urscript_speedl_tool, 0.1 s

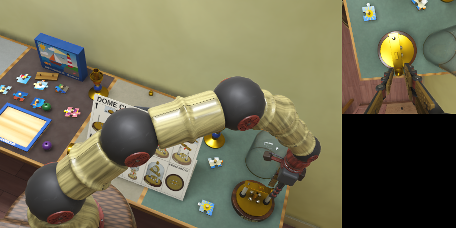R 465 1108 548, 0 100 0, 40 0 92, 29. Base. Camera 1245, 7 79 61, 100 -9 0

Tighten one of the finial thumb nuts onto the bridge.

speedl(in_tool([0.000, 0.000, 0.000, 0.03, 0.06, -2.09]), a=5)
rq_move(199)
set_base([0.000, 0.000, 0.00])
